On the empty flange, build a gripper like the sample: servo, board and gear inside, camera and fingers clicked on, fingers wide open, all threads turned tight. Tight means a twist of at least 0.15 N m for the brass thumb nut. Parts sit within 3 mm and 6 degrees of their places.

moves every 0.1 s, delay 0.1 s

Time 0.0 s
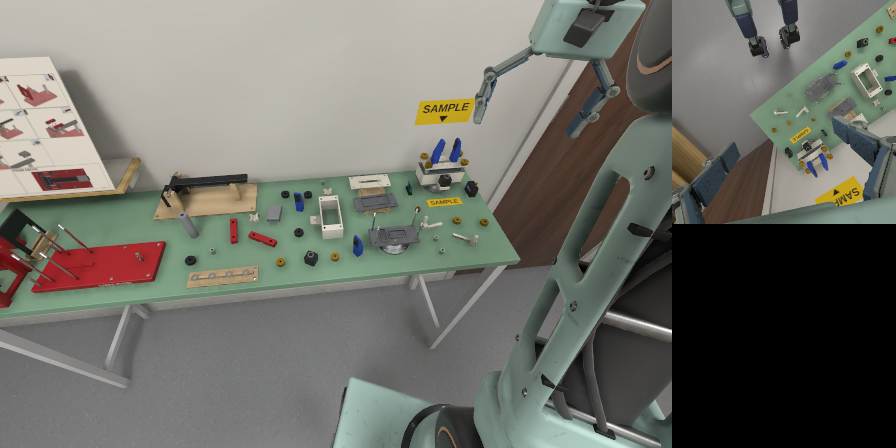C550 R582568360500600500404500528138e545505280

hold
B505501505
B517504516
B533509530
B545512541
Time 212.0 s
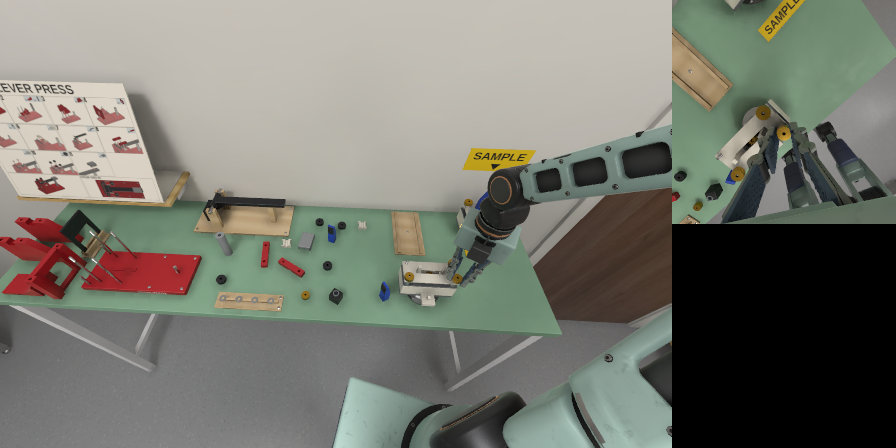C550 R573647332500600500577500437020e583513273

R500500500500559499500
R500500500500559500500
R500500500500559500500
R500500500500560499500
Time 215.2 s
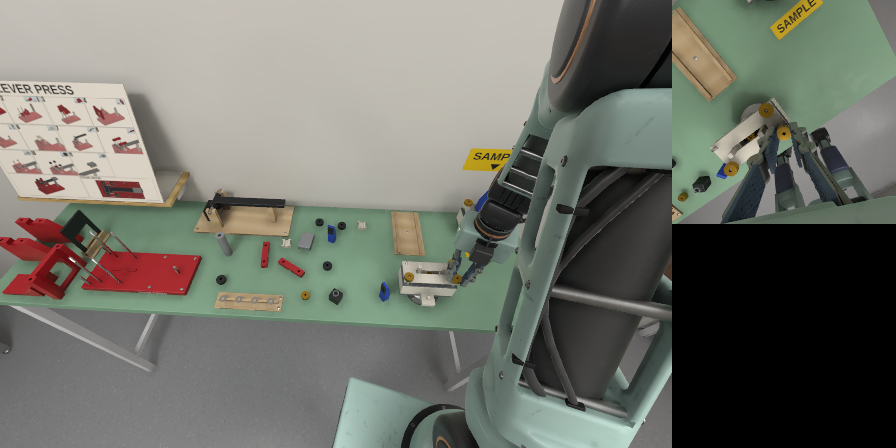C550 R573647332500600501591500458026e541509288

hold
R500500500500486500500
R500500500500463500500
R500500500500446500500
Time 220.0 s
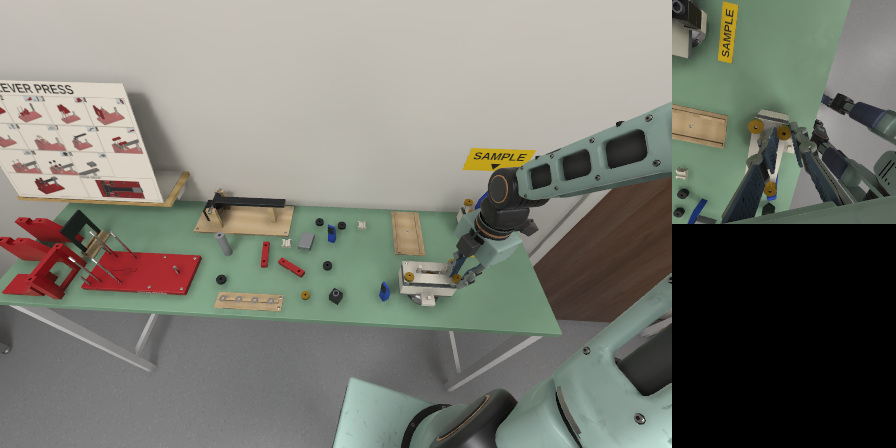C550 R573647332500600500531500405021e575510276

R500500500499559499500
R500499500500558499500
R500499500500559500500
R500499500500560500500
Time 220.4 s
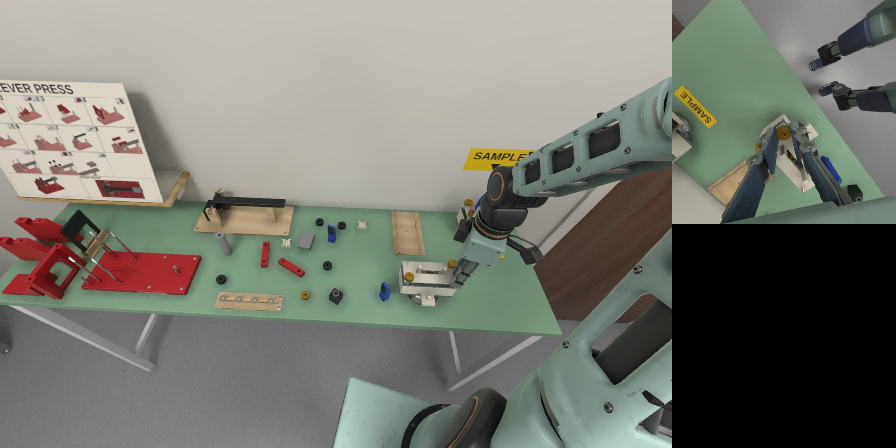C551 R573647332501600500445500416021e567508278

R500499500500558500500
R500500499500559500500
R500500499500559500500
R500500499499559500500
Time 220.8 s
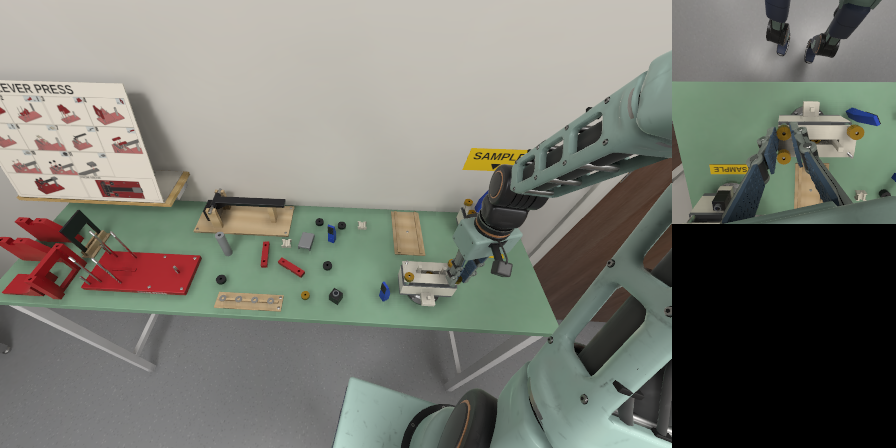C551 R573647332500600500400500501021e560508281

R500500499499560500500
R500500499500560500500
R500500499500558499500
R500500500499558500500
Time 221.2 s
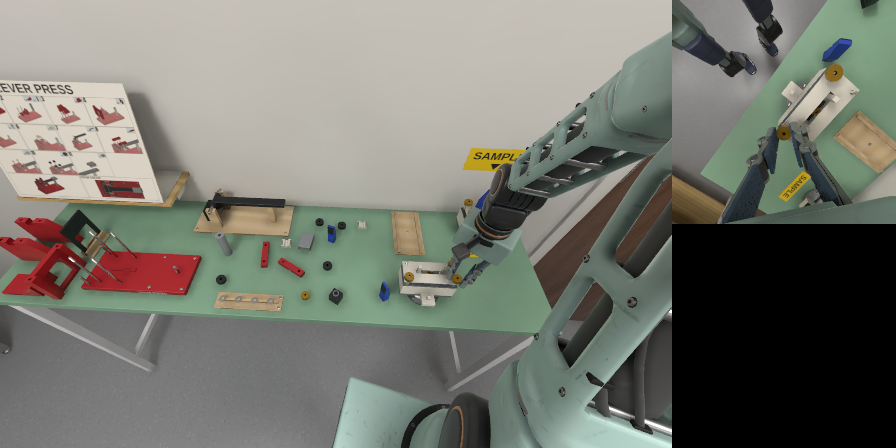C550 R573647332500600500439500579021e555507283

R500500500499559500500
R499500500500560500500e492500503
R499500500500560499500
R499500500500558500500
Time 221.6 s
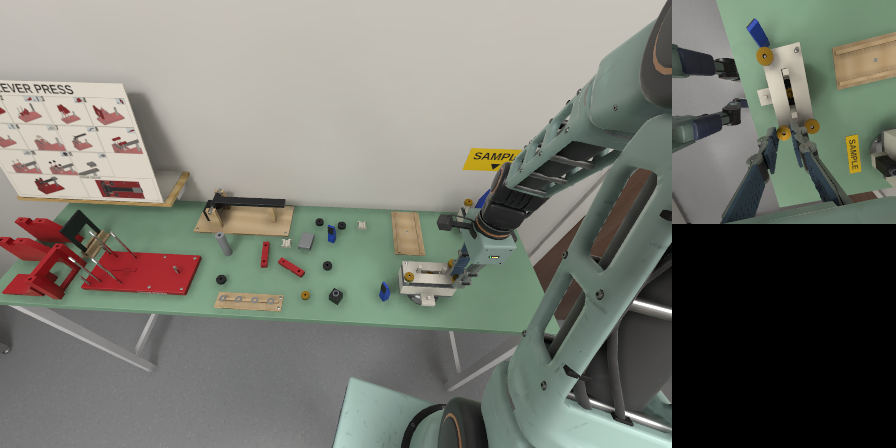C550 R573647332500600500525500597021e551508285

R499500500500558500500
R499500500500559500500
R499499500500559500500
R499499500500559500500
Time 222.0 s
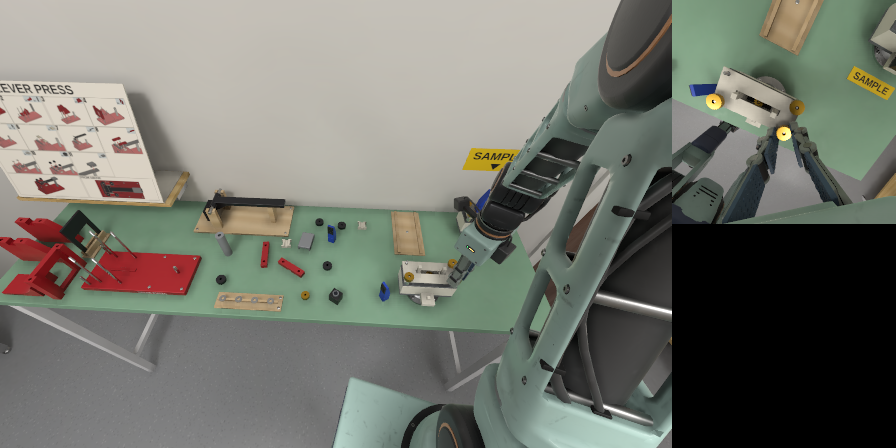C551 R573647332499600500591500542021e545508286

R499499500500559500500
R499499500499558500500
R499499500499545500500
R499499500500522499500
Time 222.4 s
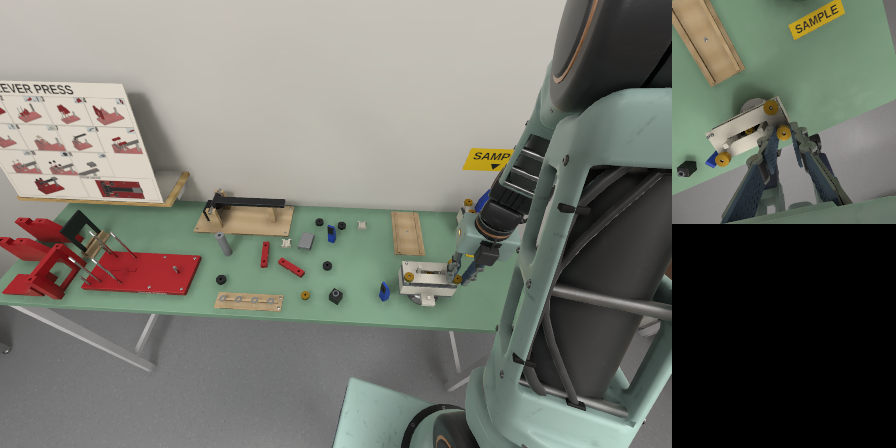C551 R573647332499600500595501468021e541509288

hold
R500499500500500500500
hold
hold
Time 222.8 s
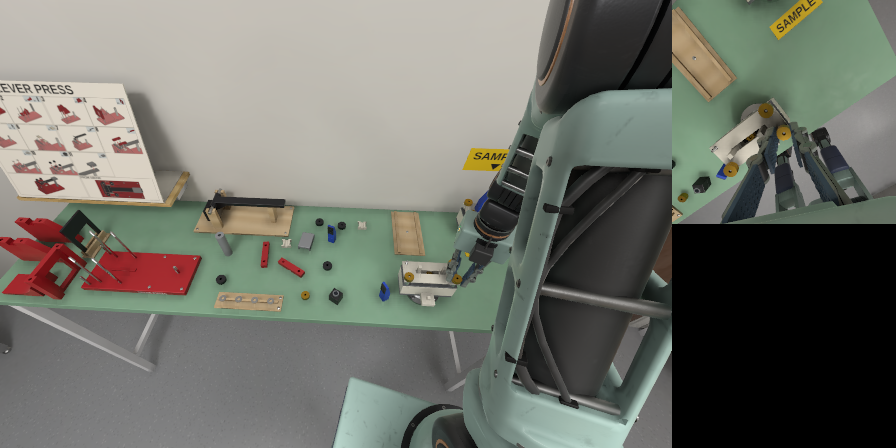C551 R573647332500600500591500458021e539509289

hold
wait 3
R500499500500500500510
R500499500500500500504
R499499500500486500500
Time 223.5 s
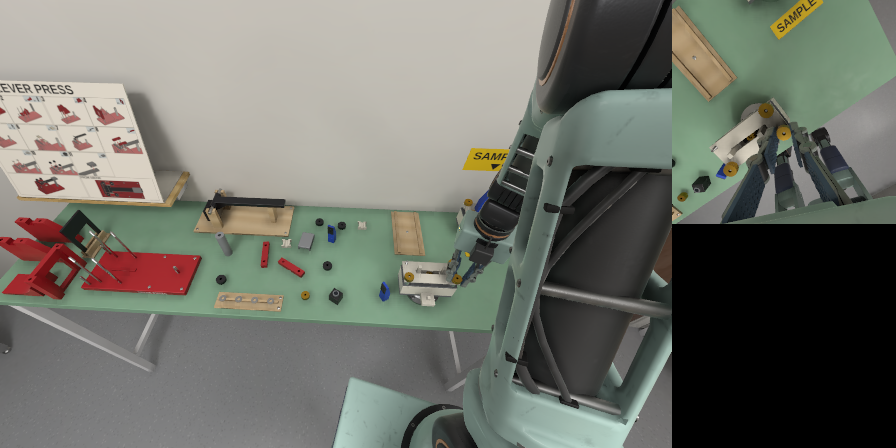C550 R573647332500600500591500458028e539509288

R499499500500462500500
R501500499500447500500
R501500500500442500500
R500500500500440500500
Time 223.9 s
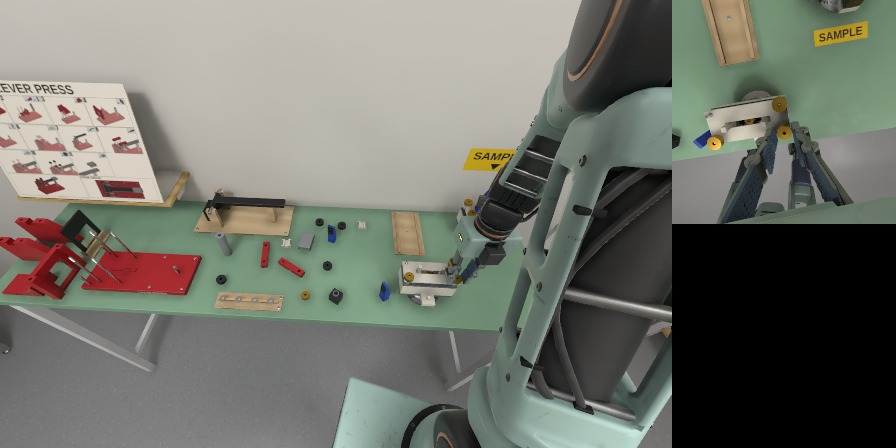C550 R573647332500600500596500528025e544508286

R500500500500442500500
R500500500500442501500
R500500500500441501500
R500500500500440500500
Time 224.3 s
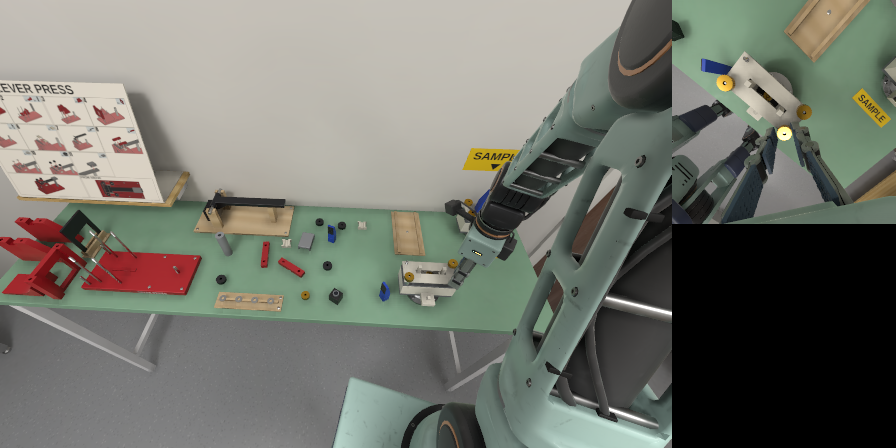C550 R573647332500600500549500587025e548508285

R500500500500441500500
R500500500500441500500
R500500500500440500500
R500500500500441500500
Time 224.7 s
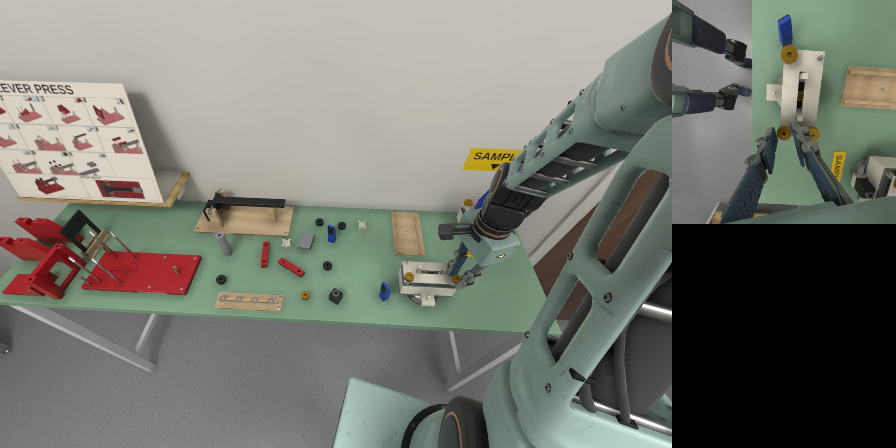C550 R573647332500600500452500588025e554507283

R500500500500442500500
R500500500500440500500
R500500500499441500500
R500500500499441500500
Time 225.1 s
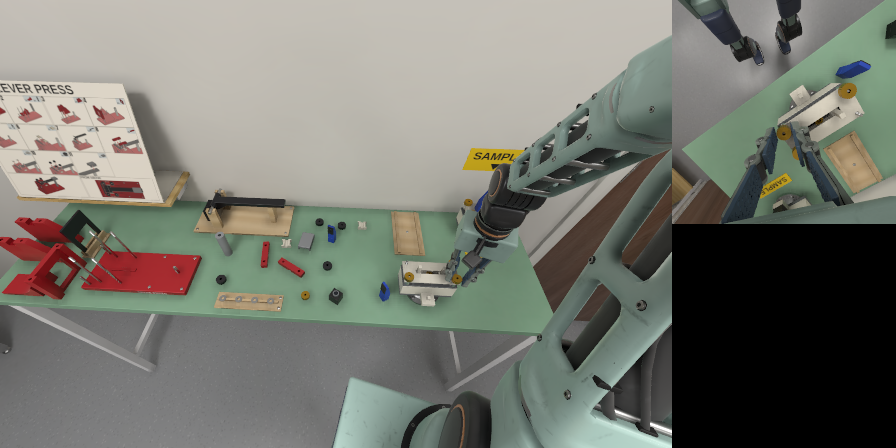C550 R573647332501600500401501517025e559507281

R500500500500442501500
R500500499500441501500
R501500500500441500500
R500500500500441500500
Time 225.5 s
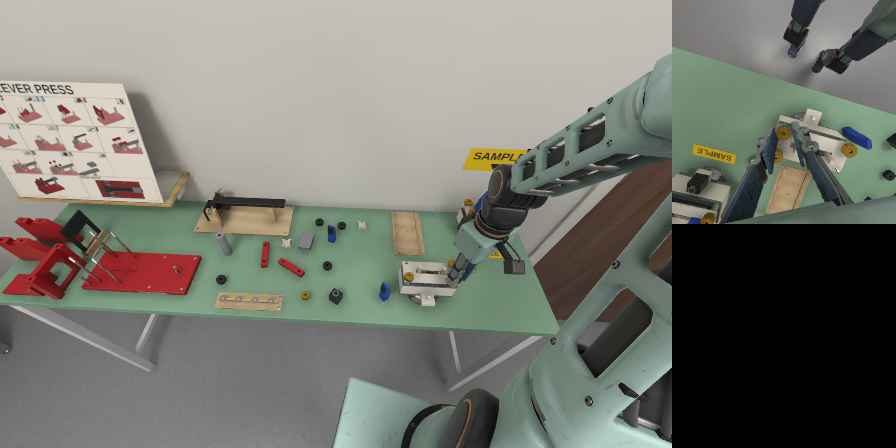C550 R573647332501600500418500443025e563508280

R500500500500442500500
R500500500500441500500
R500500500500441500500
R500500500500441501500
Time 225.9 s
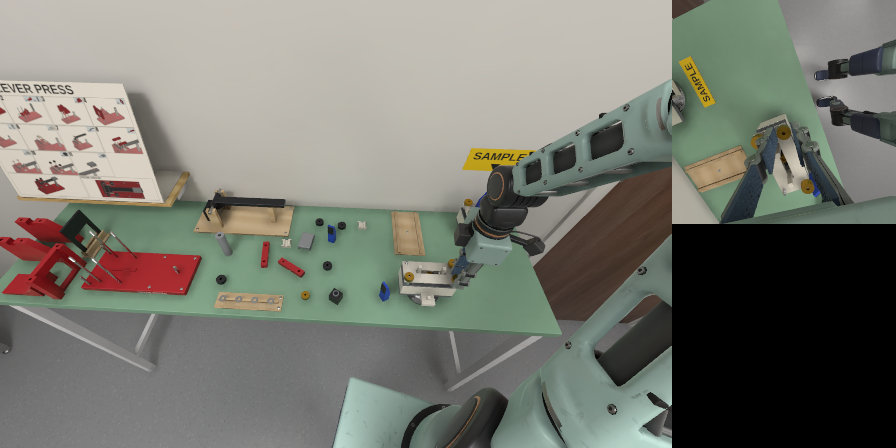C550 R573647332501600500494500400025e568509278

R500501500500441501500
R500500500500441500500
R500500500500441500500
R500500500500441500500e524508492
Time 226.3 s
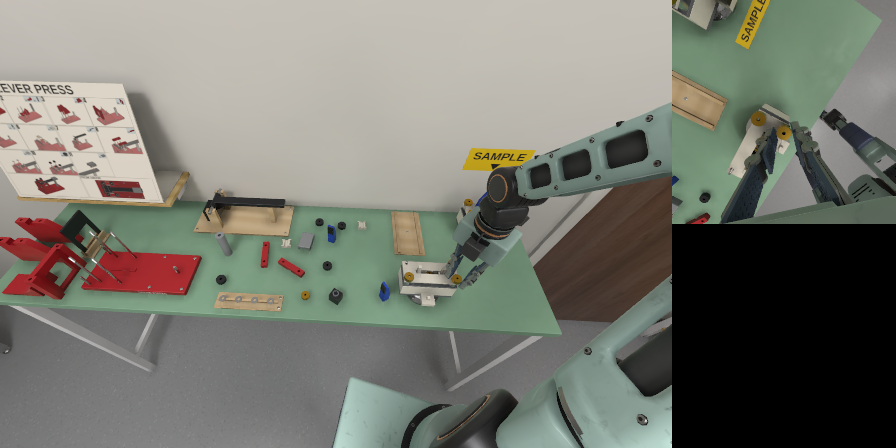C550 R573647332501600499581499441025e577511275

R501501500500440501500
R501500500500455501500e523510493
R500500500500479500500
R499500500
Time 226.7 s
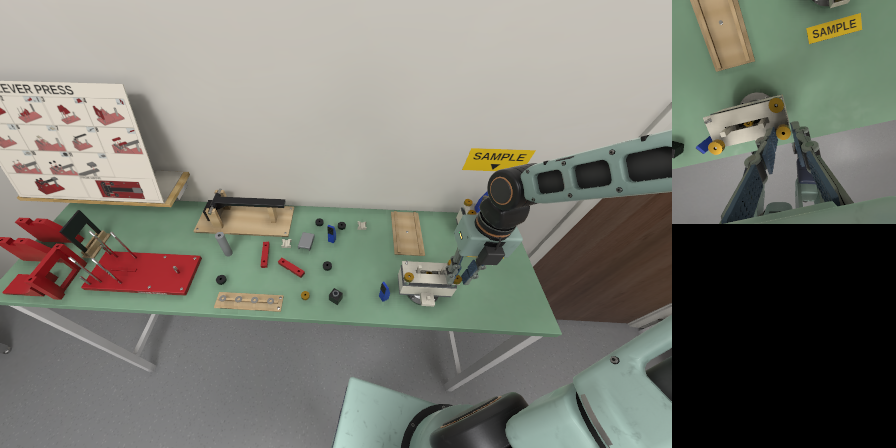C550 R573647332500600499600500500025e586515273

R499500500500500500500
hold
hold
hold
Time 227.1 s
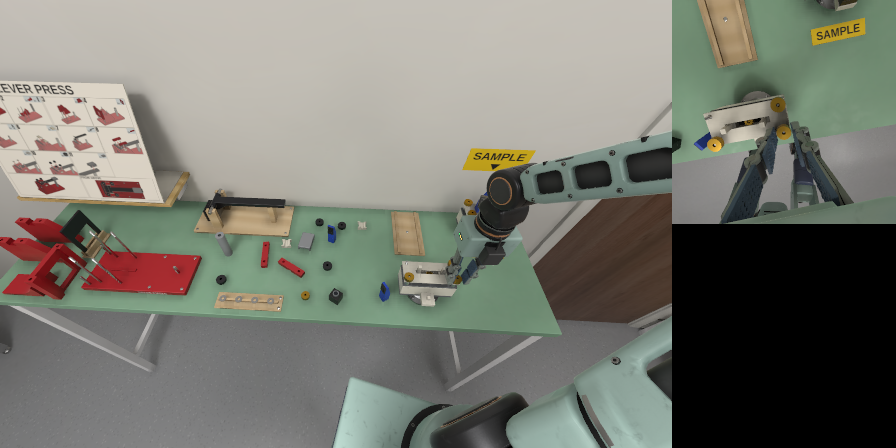C550 R573647332501600499600499501025e586515272

hold
R500501500
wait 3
R500500500500500500491
hold
hold
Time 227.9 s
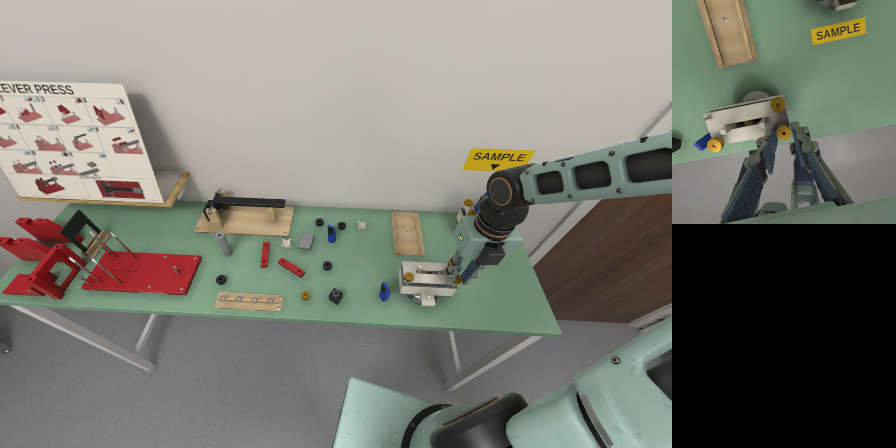C550 R573648332501600499600499501025e586515273

hold
R500500500500513500500
R500500500500537500500
R500500500500554500500
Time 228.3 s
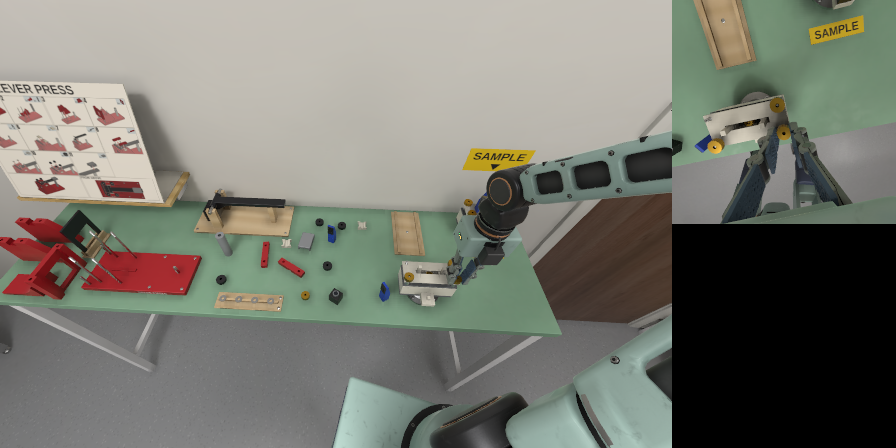C550 R573648332500600499600500494020e585515273

R500500500500558499500
R500500500500558499500
R500500500500559499500
R500500500500559500500
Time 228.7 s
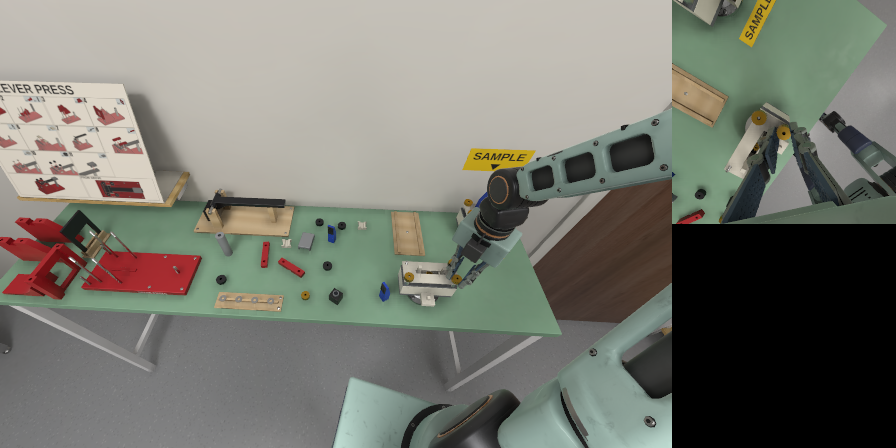C550 R573648332500600500552500415020e574510276

R500500500500560500500
R500500500499559500500
R500500500499558500500
R500500500499560499500
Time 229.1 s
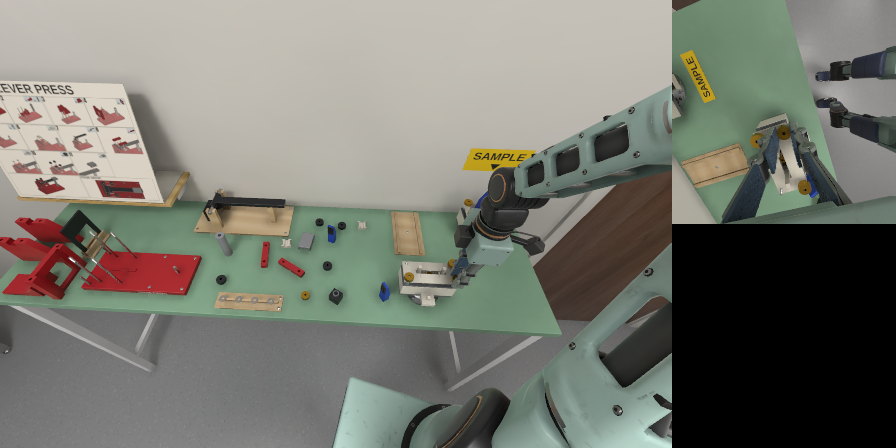C550 R573648332500600500466500406020e567509279

R500500500500559499500
R500500499500559500500
R500500499500559500500
R500500499499559500500
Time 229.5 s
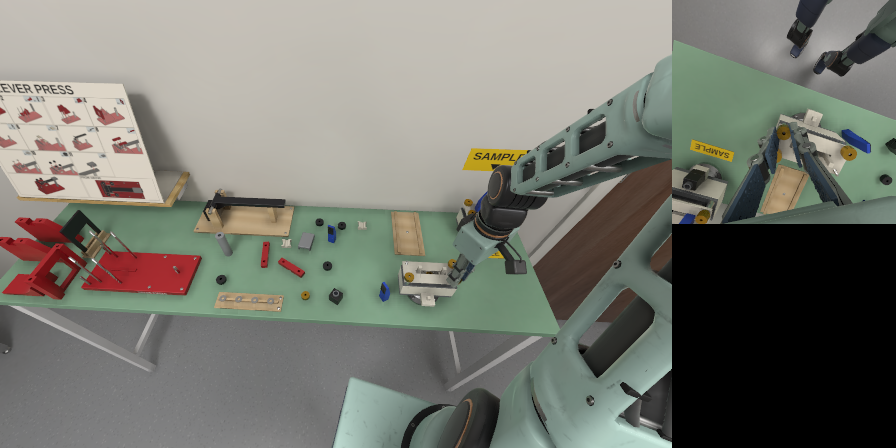C550 R573648332500600500405500469020e561508281

R500500499499558500500
R500500499500559500500
R499500499500560499500e491500503
R499500499499559500500
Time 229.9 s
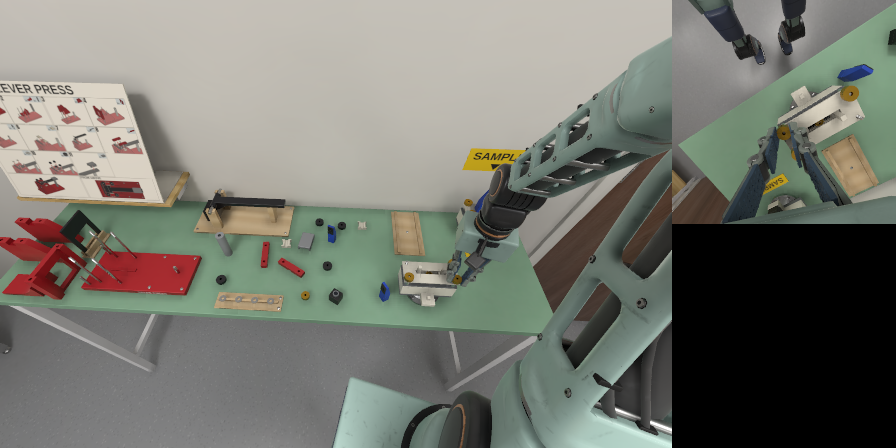C551 R573648332500600500416500555020e556508282

R499500499500558500500
R499500499500559500500
R499500499500559500500
R499500500500560500500
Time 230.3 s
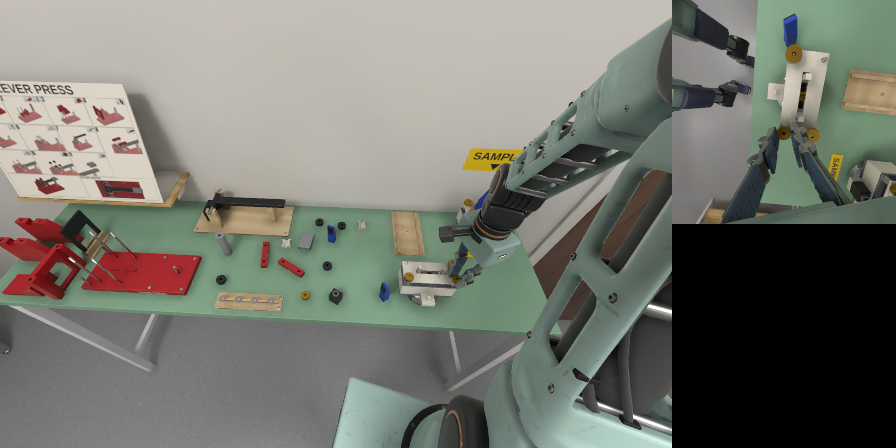C551 R573647332500600500479500598020e553507284

R499500500500560500500
R499500500500558500500
R499500500500558500500
R499500500500559500500
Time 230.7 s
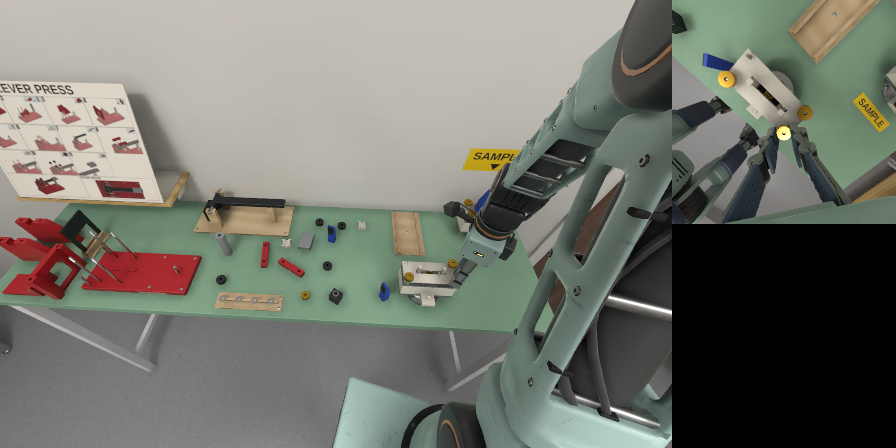C550 R573648332500600500571500570020e546508286

R499500500500560500500
R499500500500559500500
R499500500500559500500
R499500500500546500500
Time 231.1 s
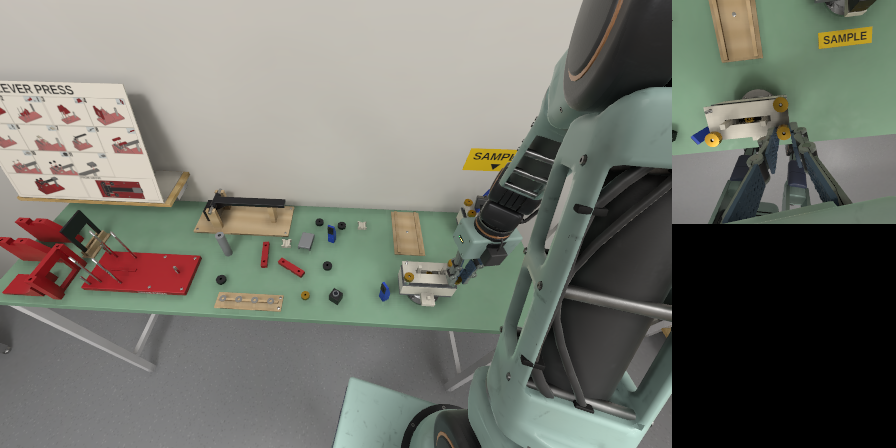C550 R573648332500600501599500487020e540509288

R499500500500522500500
hold
hold
R500500500500499500510
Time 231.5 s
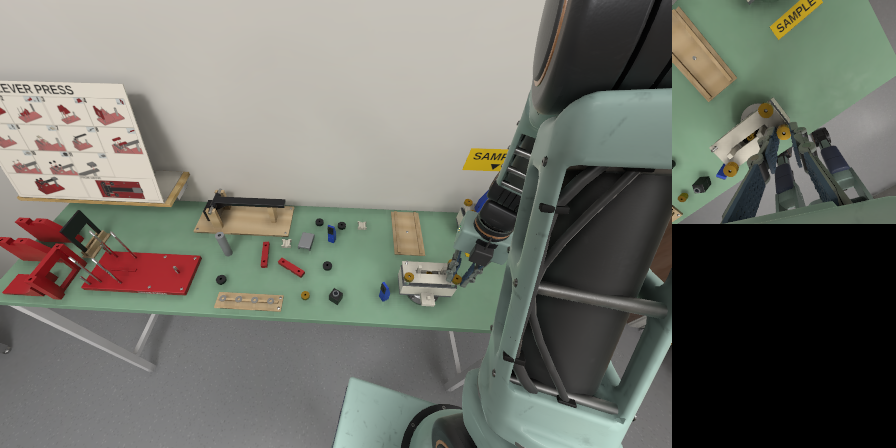C550 R573648332500600501591500458020e538509289

R500500500500499500505
hold
hold
R500500500500495500500
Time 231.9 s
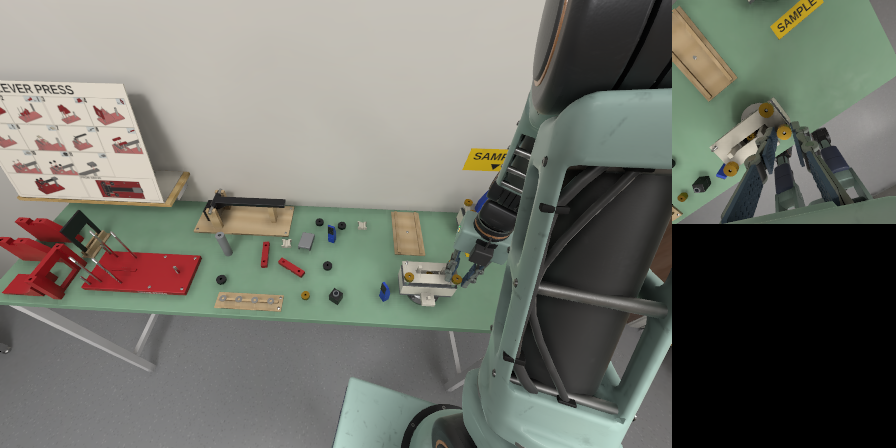C550 R573648332500600501591500458025e539509289

R500500500499475500500
R500500500499453500500
R500500500500443500500
R500500500500441501500
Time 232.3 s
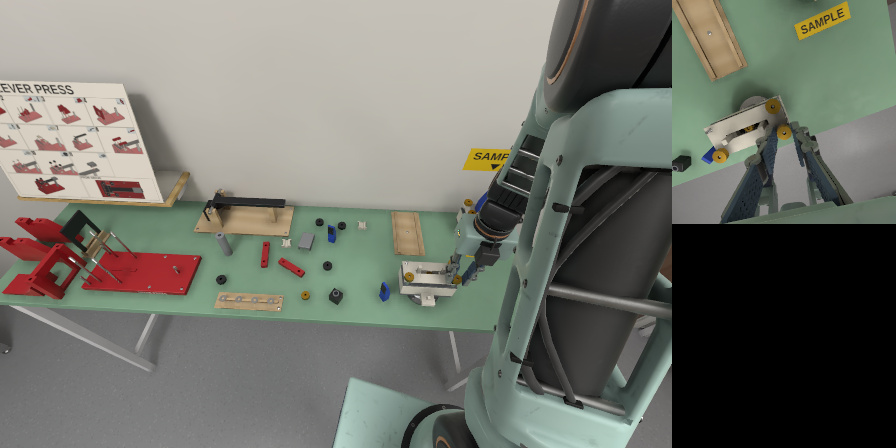C551 R573648332500600500600500505025e542509287

R500500500500441501500
R500500501500441500500
R500500500500441500500
R500500499500441501500
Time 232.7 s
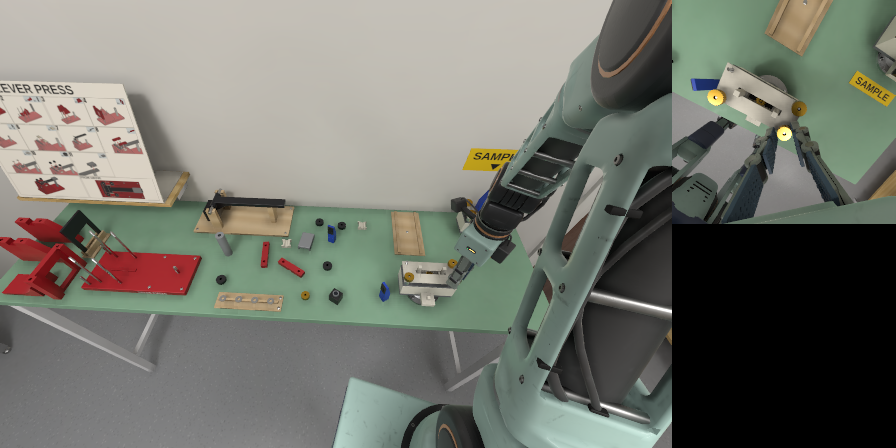C550 R573648332500600500558500581025e548508286

R501500500500442501500
R501500500500442500500
R500500500500440500500
R500500500500441500500
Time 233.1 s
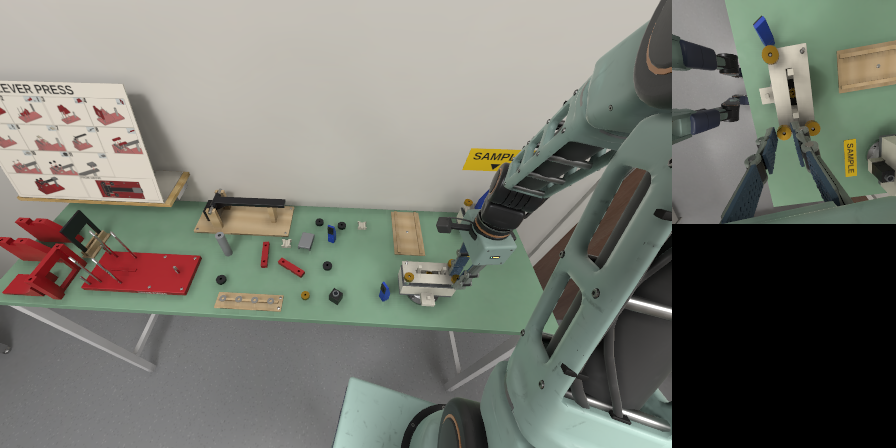C550 R573648332500600500473501596025e553508284

R500500500500442501500
R500500500500440501500
R500500500500440500500
R500500500500441500500
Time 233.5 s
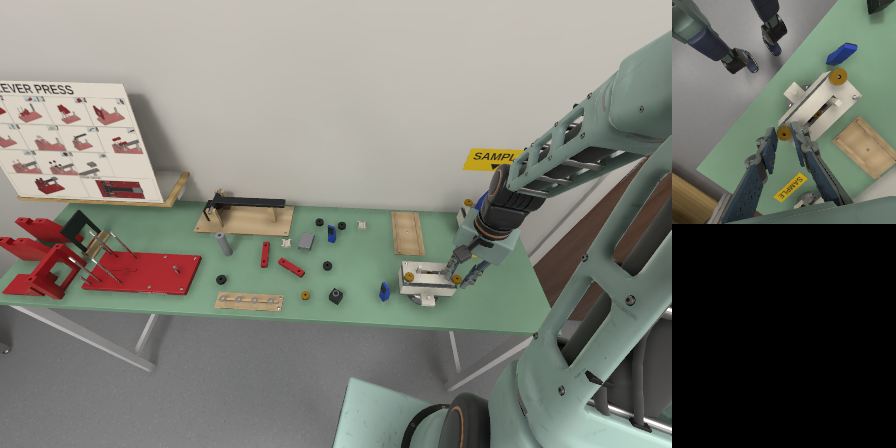C550 R573648332500600500408500539025e558508282

R500500500500441500500
R500500500500441500500
R500500500500441500500
R500500500500441500500
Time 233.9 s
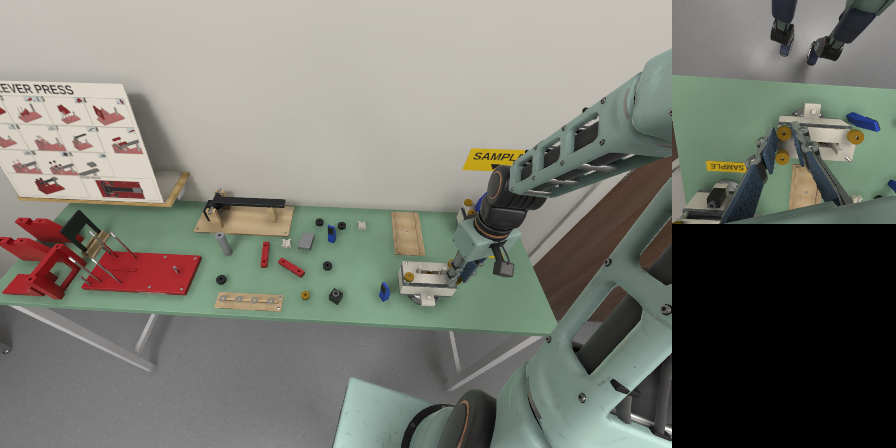C550 R573648332501600500407501462025e562508281

R500500500500442500500
R500500500499440500500
R500500500499441500500
R500500500500441501500
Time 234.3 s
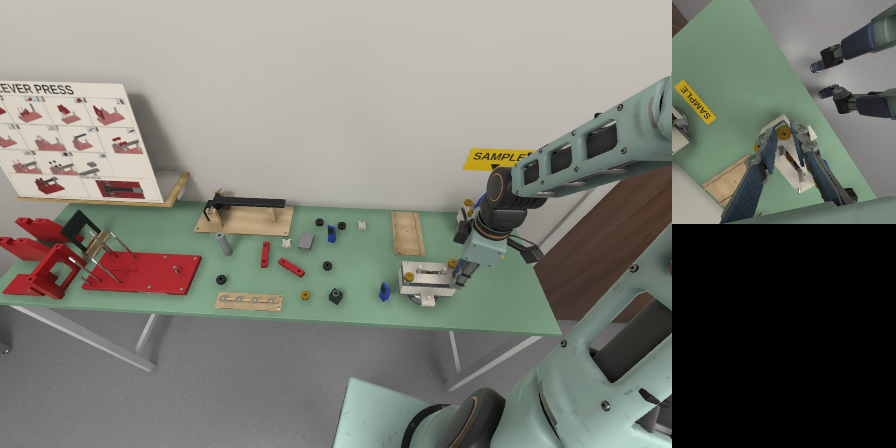C550 R573648332501600499482500402025e569509278

R500500500500441501500
R500500500500441500500
R500500500500441500500
R500501500500442501500
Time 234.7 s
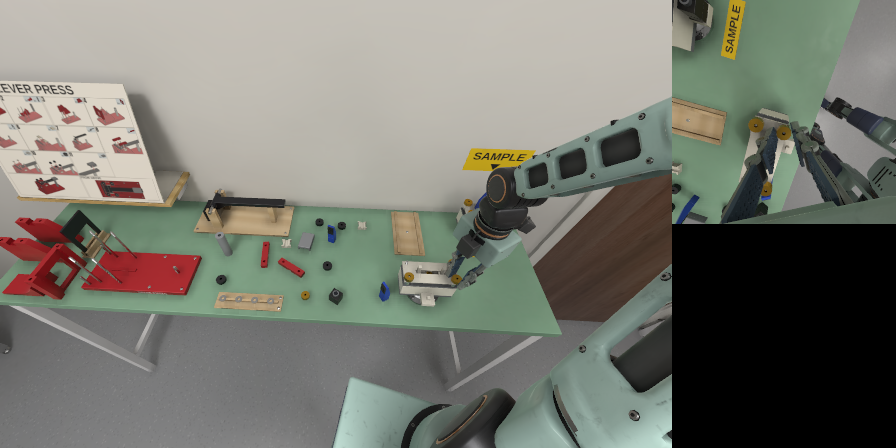C550 R573648332501600500558499418025e575510276

R500501500500441501500
R500500500500445500500e526511491
R500500500500466500500
R500500500500488500500
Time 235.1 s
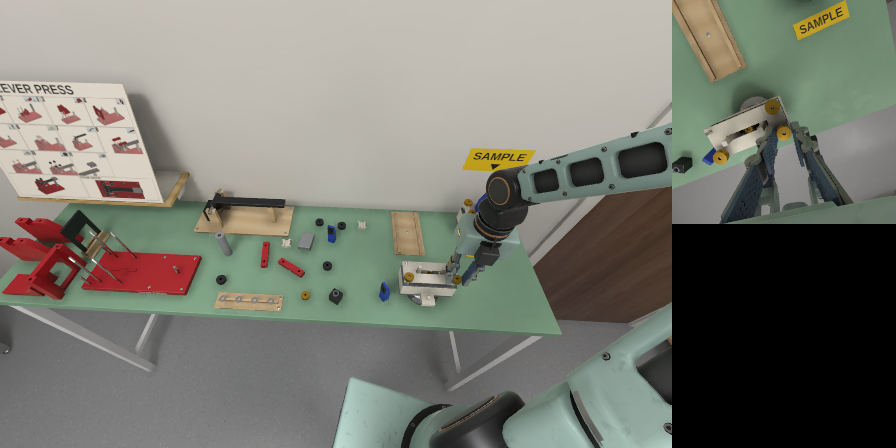C550 R573648332501600499600499497025e586515273

hold
hold
R501500500500500500484
hold
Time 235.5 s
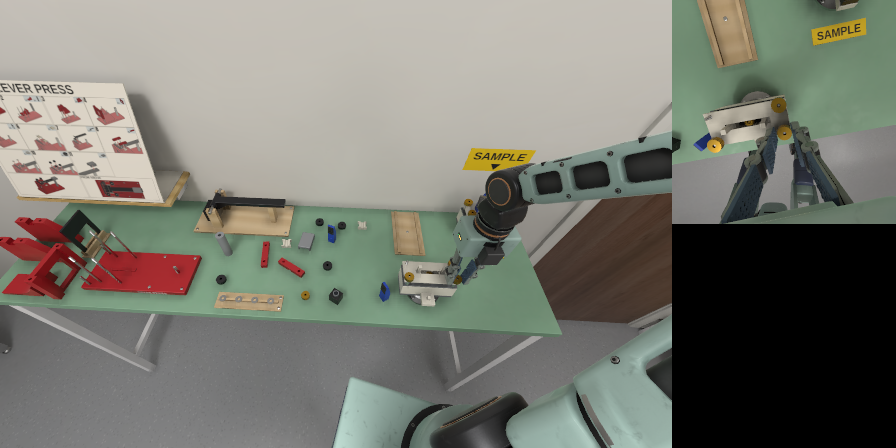C550 R573648332501600499600499502025e586515273

R500500500
hold
R500500500500505500500
R500500500500525500500
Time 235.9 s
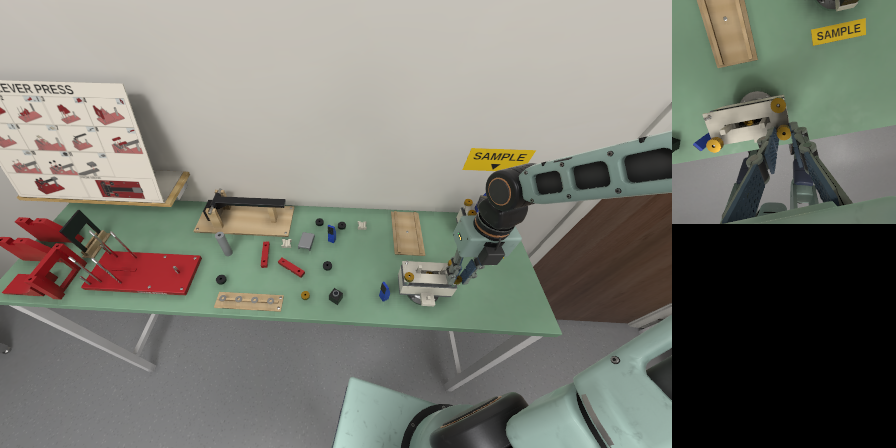C550 R573648332501600499600499501021e586515273

R500500500501547500500
R500500500501557500500
R500500500500559500500
R500500500499559500500
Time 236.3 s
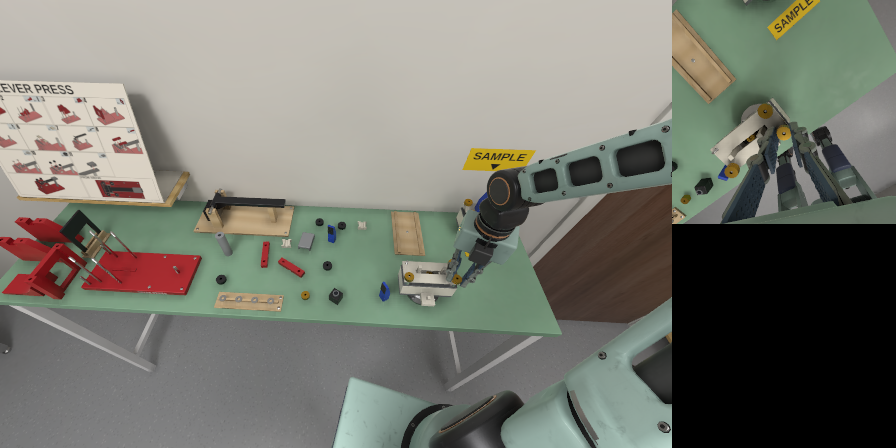C550 R573648332500600500577500436021e578511275

R500500500500559500500
R500500500500560499500
R500500500499559499500
R500500500499559500500
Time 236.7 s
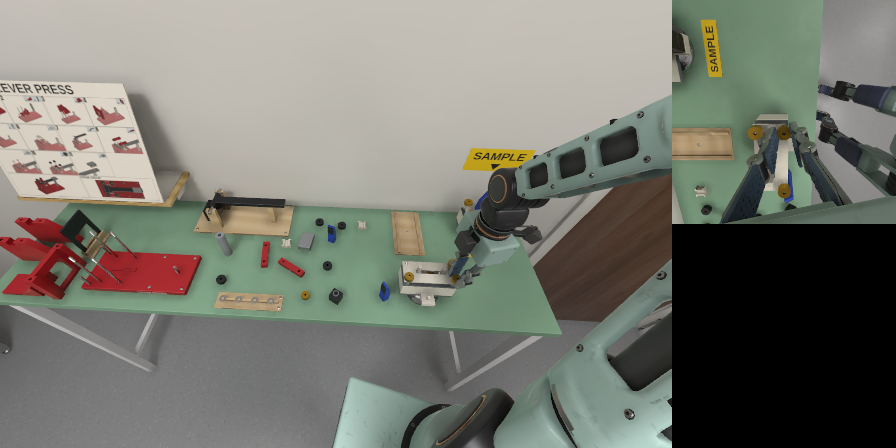C550 R573648332501600500509500400021e572509277

R500500500500559500500
R500500500500558500500
R500500500500558500500
R500500500500558500500
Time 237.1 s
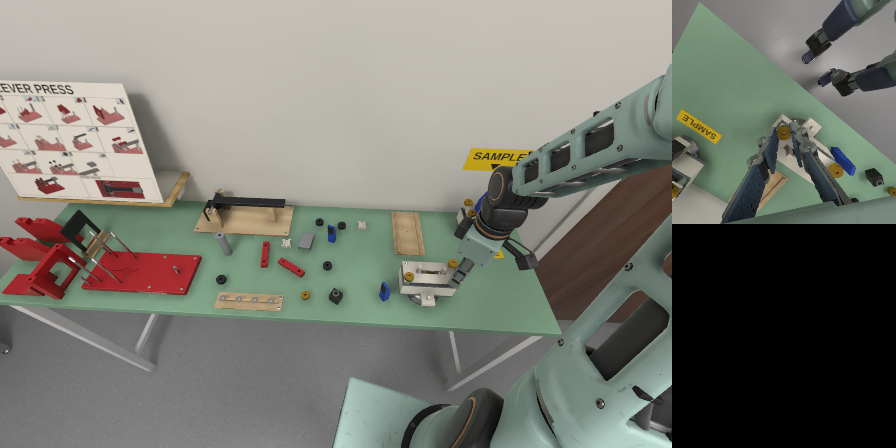C550 R573648332500600500421500439021e563508280

R500500500499558500500
R500500500499559500500
R500500500500559500500
R500500499500559499500
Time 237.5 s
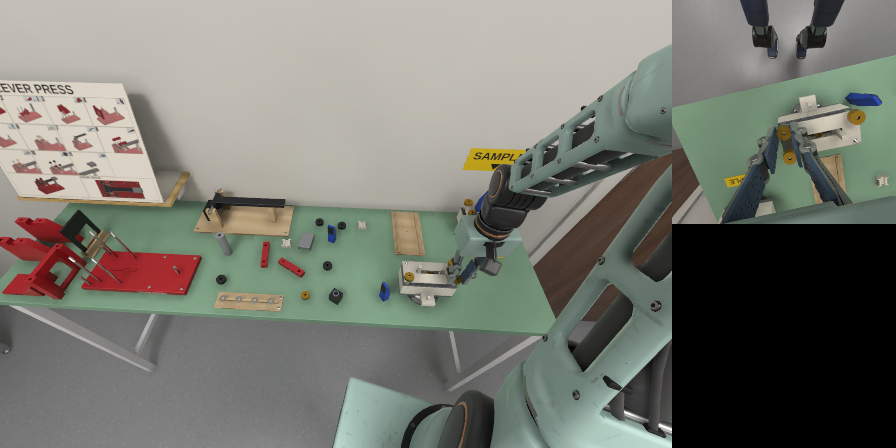C551 R573648332500600499401500513021e559508282

R500500500500560499500
R500500500500559500500
R500500500500559500500e492500503
R500500500500559500500
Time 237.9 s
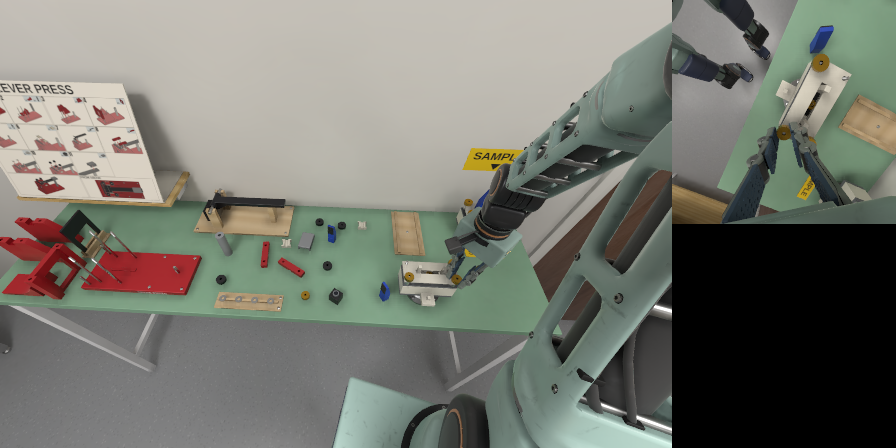C550 R573648332500600500458500591021e553508284

R500500500500559500500
R499500500500560500500
R499500500499559500500
R499500500499558500500
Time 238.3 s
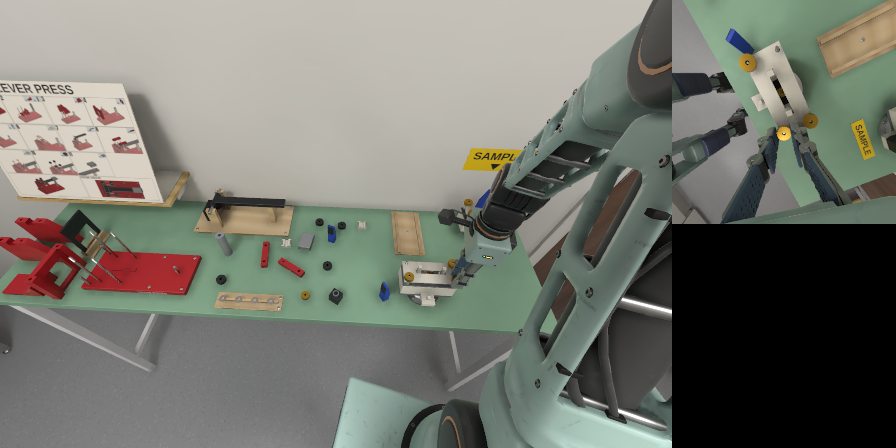C550 R573648332500600500544500590021e548508286

R499500500500557500500
R500500499500543499500
R500500499500528500500
R500500499499521500500
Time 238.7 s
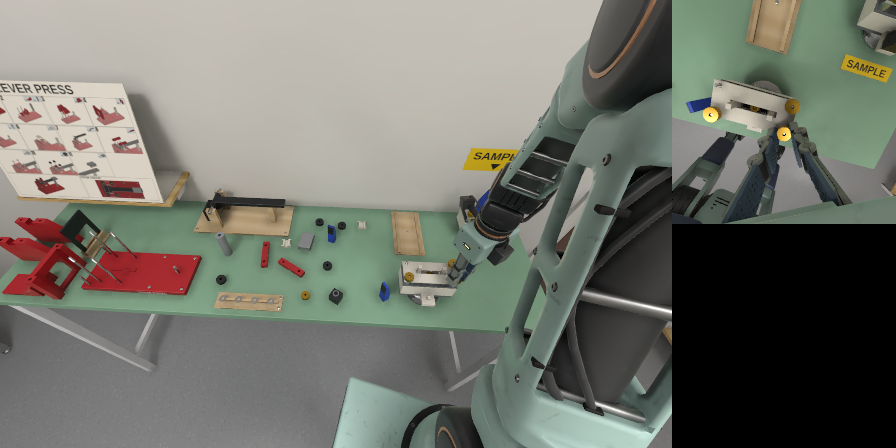C550 R573648332500600501593500538020e544508287

R500500499499520500500
R500500500500497500500
hold
hold
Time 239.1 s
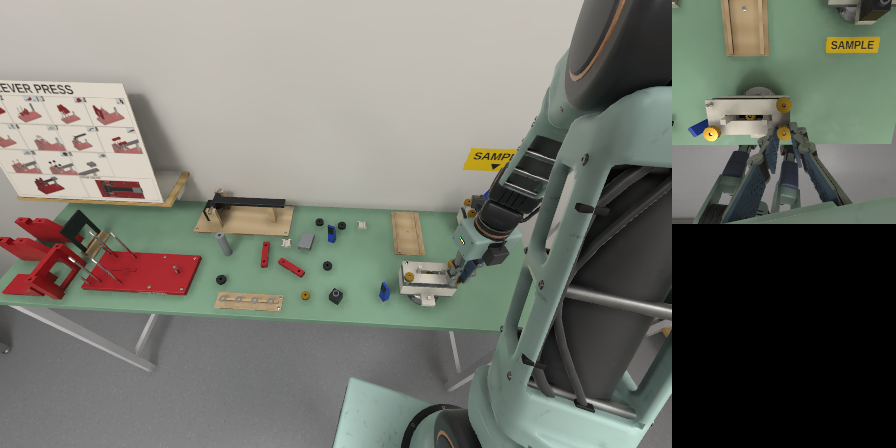C551 R573648332500600500597500525020e543508287

hold
hold
R500500500500504500500
R500500500500510500500
